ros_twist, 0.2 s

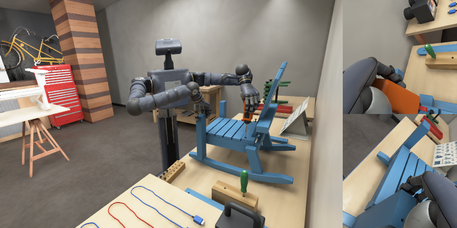R 372 71 324, 0 0 -100, -54 84 0, 57, tips 14 10 125, 21 82 125, 4 83 125, -13 76 122, -27 77 109. L 556 240 394, 2 -1 -100, -95 32 -2, 36, tips -3 -21 122, 21 -66 125, 7 -77 126, -13 -74 122, -28 -68 109. Base. Camera 1236 -391 664, -91 29 -30, 33 94 -7

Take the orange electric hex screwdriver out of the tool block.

right_twist: {linear: {x: 0.000, y: 0.000, z: 0.000}, angular: {x: 0.00, y: 0.00, z: 0.00}}
right_gripper: {position: 0.042}
right_thumb: {thumb_x: 0.008, thumb_y: -0.005, thumb_z: 0.000}
right_index: {index_x: 0.000, index_y: 0.000, index_z: 0.000}
right_middle: {middle_x: 0.000, middle_y: 0.000, middle_z: 0.000}
right_ring: {ring_x: 0.000, ring_y: 0.000, ring_z: 0.000}
right_little: {little_x: 0.000, little_y: 0.000, little_z: 0.000}
left_twist: {linear: {x: 0.002, y: -0.001, z: -0.002}, angular: {x: -0.02, y: 0.00, z: 0.17}}
left_gripper: {position: 0.021}
left_thumb: {thumb_x: -0.005, thumb_y: 0.012, thumb_z: 0.005}
left_index: {index_x: -0.001, index_y: -0.013, index_z: 0.000}
left_middle: {middle_x: 0.000, middle_y: 0.000, middle_z: 0.000}
left_ring: {ring_x: 0.000, ring_y: 0.000, ring_z: 0.000}
left_little: {little_x: 0.000, little_y: 0.000, little_z: 0.000}
cmd_vel: {linear: {x: 0.000, y: 0.000}, angular: {z: 0.00}}
